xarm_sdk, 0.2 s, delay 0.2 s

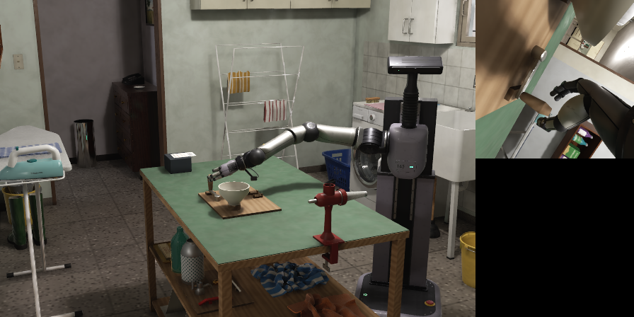R 429 -777 92, -25 -86 -43, 96 -28 0, 46, tips 13 10 105, 20 69 105, 5 69 105, -9 34 55. Base. Camera 2591 17 784, -92 -29 -26, -30 95 -1
arm.set_servo_cartesian([429.0, -777.5, 92.3, -179.9, 64.2, 73.8])
arm.set_gripper_position(488)
arm.move_thumb(12.5, 9.9, 104.5)
arm.move_index(19.9, 68.6, 105.1)
arm.move_middle(5.0, 68.8, 104.9)
arm.move_ring(-8.5, 34.1, 55.0)
base.move(0.0, 0.0, 0.0)

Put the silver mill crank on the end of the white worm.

arm.set_servo_cartesian([425.0, -793.2, 71.3, -180.0, 64.2, 73.9])
arm.set_gripper_position(483)
arm.move_thumb(12.7, 9.8, 103.8)
arm.move_index(19.9, 68.3, 104.8)
arm.move_middle(4.9, 68.9, 104.9)
arm.move_ring(-8.5, 34.0, 54.7)
